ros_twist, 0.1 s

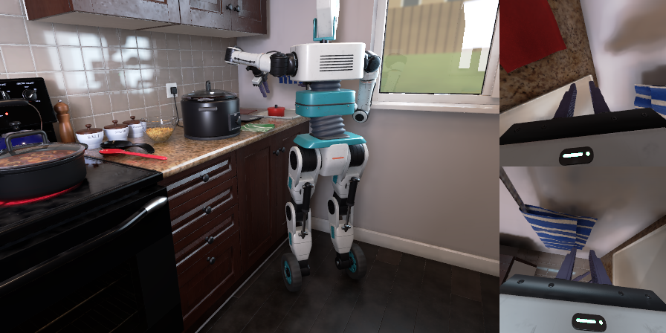R 523 -61 1119, 100 8 -4, -4 -6 -100, 32. L 665 128 1042, 46 -41 -78, 47 -64 61, 32. Base. Camera -1442 732 1226, 93 -21 -31, -23 -97 -3

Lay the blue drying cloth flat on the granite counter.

right_twist: {linear: {x: 0.004, y: -0.014, z: 0.006}, angular: {x: -0.05, y: -0.13, z: -0.20}}
right_gripper: {position: 0.032}
left_twist: {linear: {x: 0.077, y: -0.014, z: 0.012}, angular: {x: -0.28, y: -0.38, z: 0.16}}
left_gripper: {position: 0.032}
cmd_vel: {linear: {x: 0.000, y: 0.000}, angular: {z: 0.00}}
